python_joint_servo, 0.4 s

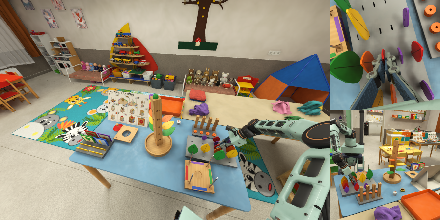R joints 21 64 27 79 0 51 -114, 571 78 78, -14 43 -89, 95 31 0, 3. Torso joints 388. Base. Camera -8 180 794, 65 40 -64, 52 -85 0
arm.servo_j([0.369, 1.114, 0.477, 1.386, 0.001, 0.895, -1.988])
arm.gripper.move(0.003)
torso.move(0.388)
base.move(0.000, 0.000, 0.000)

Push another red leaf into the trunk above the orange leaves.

arm.servo_j([0.375, 1.077, 0.485, 1.402, 0.007, 0.914, -1.977])
arm.gripper.move(0.000)
